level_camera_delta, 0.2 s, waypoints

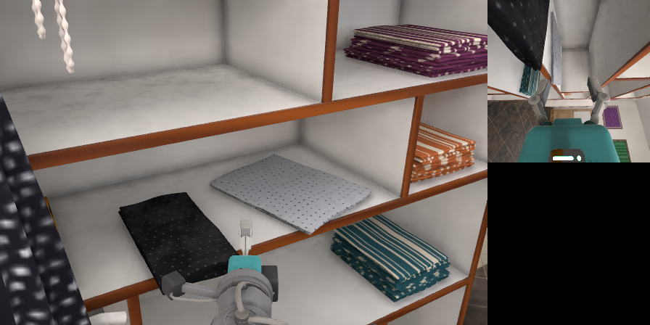R 1 374 542, 3 1 100, -1 -100 1, 56. Camera 1330, 0 41 91, 100 1 0

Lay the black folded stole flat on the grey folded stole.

R500544500502500500500
